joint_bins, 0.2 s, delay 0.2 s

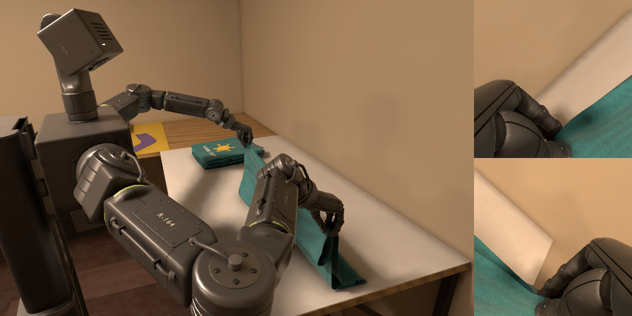R joints 55 75 -57 128 41 -73 67, 498 -308 186, 16 -3 -99, 97 -20 17, 0, tips 12 32 105, 18 44 106, 6 45 106, -11 39 103, -23 40 92. L joints 104 59 -116 91 74 -34 32, 633 311 181, 16 -3 -99, -97 19 -16, 0, tips 13 -32 105, 18 -45 106, 7 -44 106, -10 -39 102, -23 -40 92. Torso joints 732. Base. Camera 57 -748 601, 41 83 -37, 89 -46 -5

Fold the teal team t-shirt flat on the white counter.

135 122 131 120 129 125 120 0 128 128 128 128 128 128 128 128 128 128 128 128 128 128 128 129 122 132 118 132 128 123 0 128 128 128 128 128 128 128 128 128 128 128 128 128 128 128 128 128 128 128
